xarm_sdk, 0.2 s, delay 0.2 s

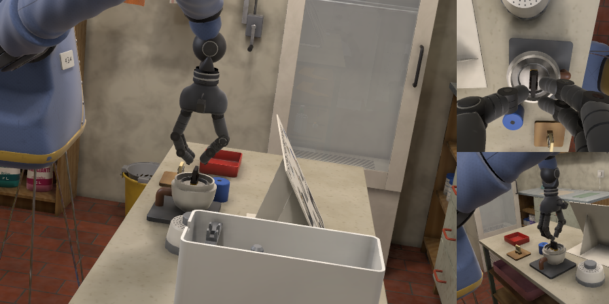R 509 -167 934, 0 0 -100, -100 6 0, 13, tips 0 -17 174, 15 18 176, -15 19 176. Camera 624 -1886 1493, -2 95 -30, 99 6 11
arm.set_servo_cartesian([509.4, -167.2, 933.7, -179.9, -0.2, -93.2])
arm.set_gripper_position(71)
arm.move_thumb(0.0, -17.1, 173.8)
arm.move_index(15.2, 17.7, 176.1)
arm.move_middle(-15.2, 18.6, 176.1)

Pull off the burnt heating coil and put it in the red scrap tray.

arm.set_servo_cartesian([509.2, -167.4, 925.8, -179.9, -0.2, -93.2])
arm.set_gripper_position(152)
arm.move_thumb(0.0, -26.0, 176.7)
arm.move_index(15.2, 23.9, 177.8)
arm.move_middle(-15.2, 23.7, 177.7)
